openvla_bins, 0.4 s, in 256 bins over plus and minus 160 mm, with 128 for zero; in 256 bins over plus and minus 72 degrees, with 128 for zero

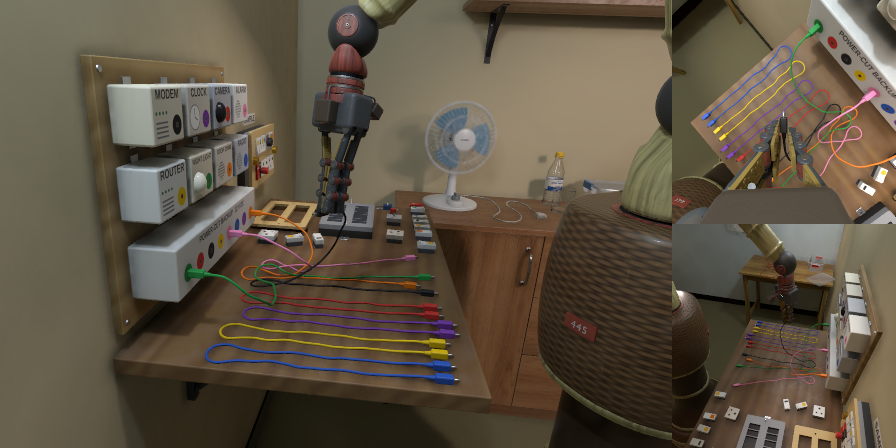R -12 -39 765, -14 98 15, -73 -21 66, 11. Base. Camera 405, 4 -95 -31

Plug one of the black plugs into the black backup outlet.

82 153 126 128 187 149 0 128 128 128
